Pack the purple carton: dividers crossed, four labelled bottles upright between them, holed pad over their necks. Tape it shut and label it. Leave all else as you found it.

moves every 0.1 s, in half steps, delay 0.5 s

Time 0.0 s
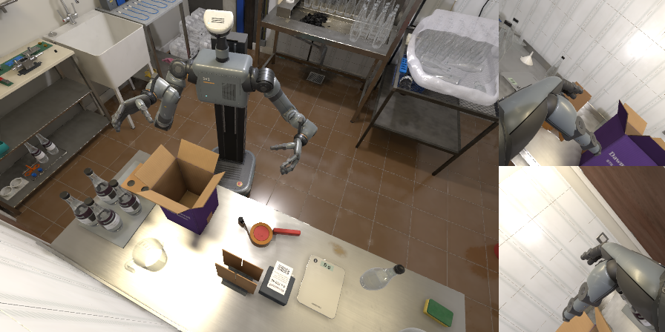C555 R400668411528510404405490471096t517487622i529606624m506607625r482607621e391749493 L539714410406517469469504595096t517513622i529394624m506393625r482393621e570757525

hold
R500494500 L500494500
R500482500e500482500 L500482500e500482500
R500466500e500466502 L500466500e500464502
R500454502e500456500 L500454502e500456500
R500448502e500452492 L500446502e502456496
R500450500e500454494 L500450500e502456496
R500458500e500458500 L500460500e500458500
R500460500e500460502 L500462500e500460502
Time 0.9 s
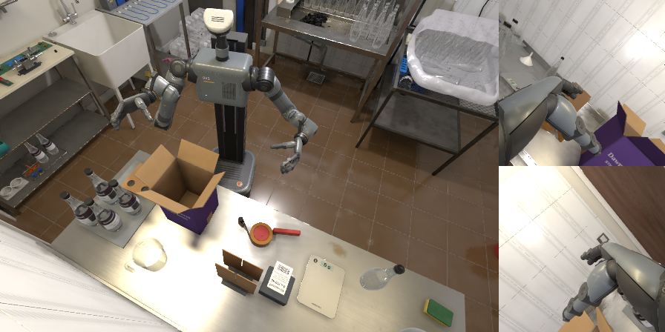C555 R400665411528510404405490471096t517487622i529606624m506607625r482607621e391747493 L539711410406517469469504595096t517513622i529394624m506393625r482393621e571755525

R500462500e500462504 L500462500e500460502
R500472500e499468512 L500470500e496462506
R500488500
hold
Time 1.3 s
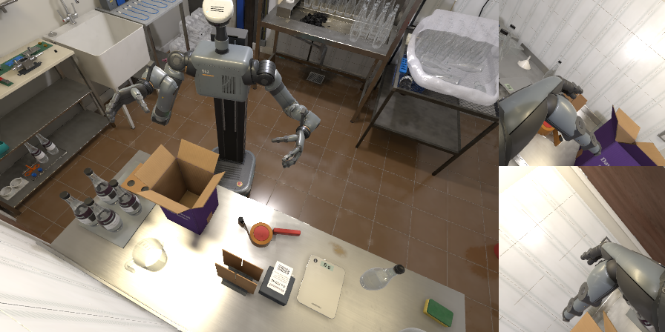C555 R400654411528510404405490471096t517487622i529606624m506607625r482607621e391737492 L539700410406517469469504595096t517513622i529394624m506393625r482393621e571745524

hold
hold
hold
R498500502
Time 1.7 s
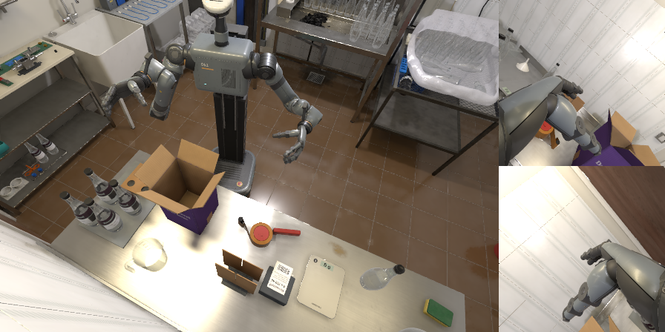C555 R400647411528510404405490471096t517487622i529606624m506607625r482607621e391729493 L539693410406517469469504595096t517513622i529394624m506393625r482393621e571736525

R494504500502500502500
R483516491508500504500
R465532482514500509500e475500517
R445548477521500513500e460500528
R425564476527500516500e450498537
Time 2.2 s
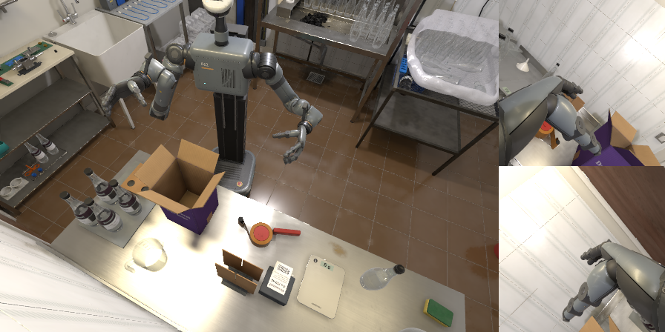C555 R400647411528510404405490471096t517487622i529606624m506607625r482607621e391728493 L539693410406517469469504595096t517513622i529394624m506393625r482393621e570736525

R407578479533500520500e439494549
R389586485539498522500e430488560
R372590498541496520500e426480568
R361588516543494521500e425472578
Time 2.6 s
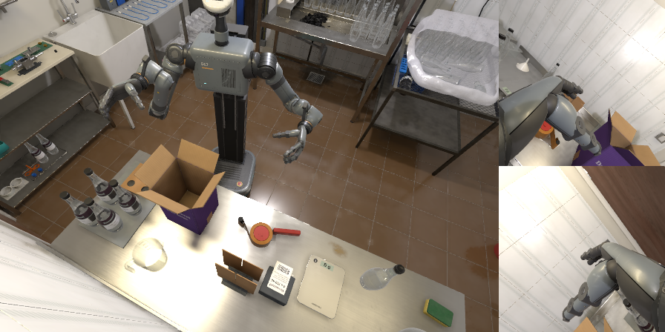C555 R396651409527516405405488470096t517487622i529606624m506607625r482607621e389729495 L539693410406517469469504595096t517513622i529394624m506393625r482393621e570736525

R356578534543492521500e425462582
R357562552541488520500e427448588
R366544566539486520500e433436588
R379518575535482520500e441424587
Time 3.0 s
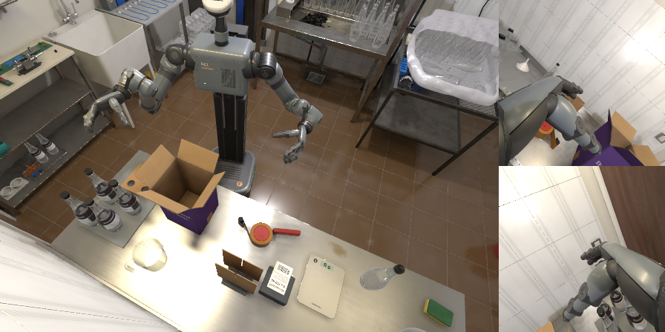C555 R376669405524543413408482466096t517487622i529606623m506607625r482607621e376727506 L539693410406517469469504595096t517513622i529394624m506393625r482393621e570736525

R399500578531474520500e451418579
R430492572529466522500e464422568
R456490566529458526500e475426559
R477486555525454525500e481428547
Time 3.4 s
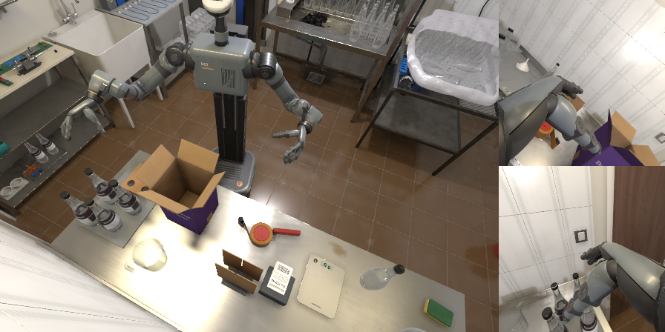C555 R345687412521571433413482454096t517487622i529606623m506607625r482607621e360719524 L539693410406517469469504595096t517513622i529394624m506393625r482393621e570736525

R489478545519452523500e488432537
R500472536513454523500e492438530
R506470528509456521500e495440522
R511470521507460518500e497444516
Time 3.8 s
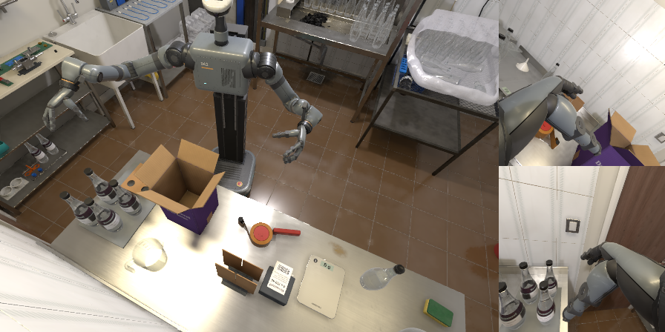C555 R322690430519588456427483434096t517487622i529606623m506607625r482607621e349703541 L539693410406517469469504595096t517513622i529394624m506393625r482393621e570736525

R513470515503466516500e499454510 Le498502500
R516476509501472512500e500466508 L500500500
R512482505502478508500e502472502
R508488502500486506500e500482500
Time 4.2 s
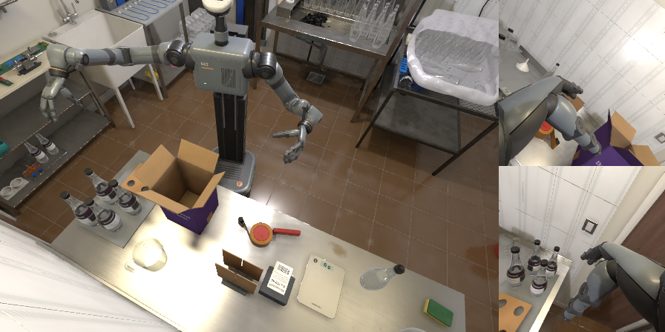C555 R318685441514596475459483411096t517487622i529606623m506607625r482607621e346688550 L539693410406517469469504595096t517513622i529394624m506393625r482393621e570736525

R504494502500494502500e500492500
R502496500500498500500e500496500
hold
hold
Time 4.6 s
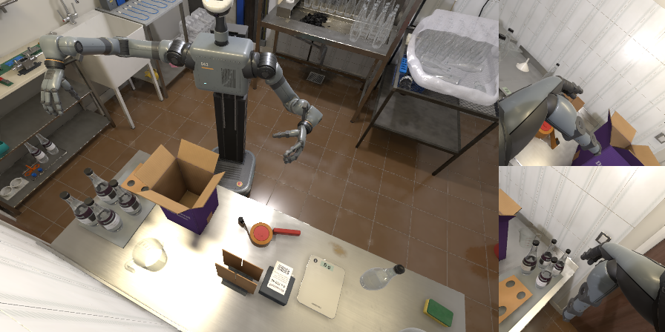C555 R321679445508598481486482403096t517487622i529606623m506607625r482607621e346678553 L539693410406517469469504595096t517513622i529394624m506393625r482393621e570736525

hold
B500500501
B500500507
R500500500 B500500516
